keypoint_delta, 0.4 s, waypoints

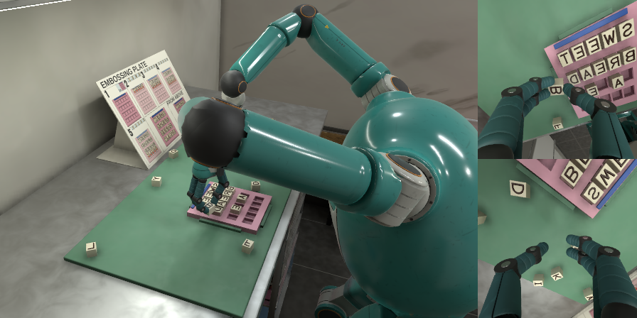R 3 563 952, 0 100 -1, -95 0 -31, 27, tips 0 -23 145, 12 21 146, -12 22 147. L -43 560 731, -1 100 0, 73 1 68, 15, tips 0 17 145, 12 -12 145, -12 -18 146. Base. Camera 635, 3 51 86, 100 -6 0

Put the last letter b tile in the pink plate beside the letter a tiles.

R480507574493500515508500487t500500500i500500500m500501500 L572503579496499479506499527t500491497i500502499m500512496 B500500500
